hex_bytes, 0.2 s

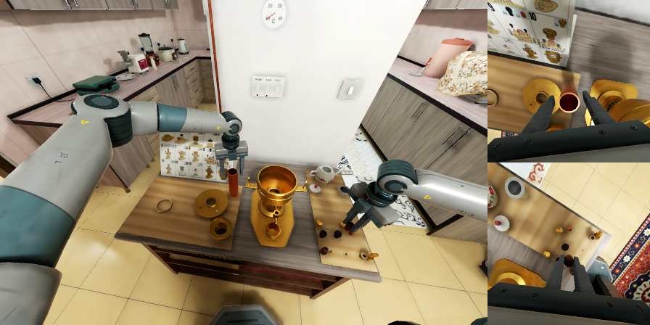R 383 570 280, 0 100 0, 25 0 -97, 21. L -52 554 518, -1 100 0, 98 1 21, 70. Camera 1511, 0 68 73, 100 0 0

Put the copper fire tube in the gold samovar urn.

7496136737FF7FA6FEFE8803803822800800800733
